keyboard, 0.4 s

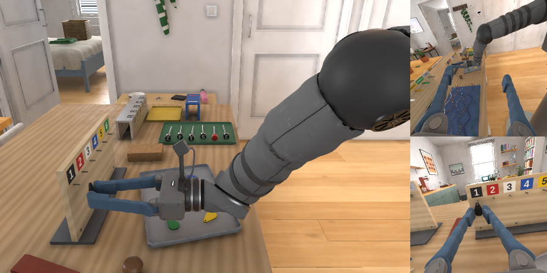R -198 339 474, -100 0 -1, -1 0 100, 19. L 139 124 17, -10 21 97, 94 35 2, 124. Camera 1239, 0 42 91, 100 0 0

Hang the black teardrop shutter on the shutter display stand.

R> a11 r1 w1 x5
